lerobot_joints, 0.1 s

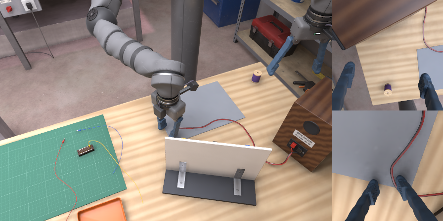R joints 63 16 -64 65 100 -119 -51, 621 -115 19, -4 -1 -100, 73 69 -4, 34. L joints 80 48 -71 99 130 -127 94, 541 269 193, 0 0 -100, 0 -100 0, 124. Camera 1111 -128 710, -64 1 -77, 4 100 -2
{"right_j1.pos": 62.6, "right_j2.pos": 15.8, "right_j3.pos": -63.7, "right_j4.pos": 65.0, "right_j5.pos": 99.8, "right_j6.pos": -118.5, "right_j7.pos": -51.2, "right_grip.pos": 28, "left_j1.pos": 79.6, "left_j2.pos": 48.4, "left_j3.pos": -71.5, "left_j4.pos": 99.1, "left_j5.pos": 129.9, "left_j6.pos": -126.9, "left_j7.pos": 94.1, "left_grip.pos": 100}

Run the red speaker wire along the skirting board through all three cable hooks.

{"right_j1.pos": 60.9, "right_j2.pos": 20.7, "right_j3.pos": -65.7, "right_j4.pos": 75.0, "right_j5.pos": 102.7, "right_j6.pos": -120.0, "right_j7.pos": -36.4, "right_grip.pos": 24, "left_j1.pos": 79.7, "left_j2.pos": 48.4, "left_j3.pos": -71.5, "left_j4.pos": 99.1, "left_j5.pos": 129.9, "left_j6.pos": -127.0, "left_j7.pos": 94.1, "left_grip.pos": 100}
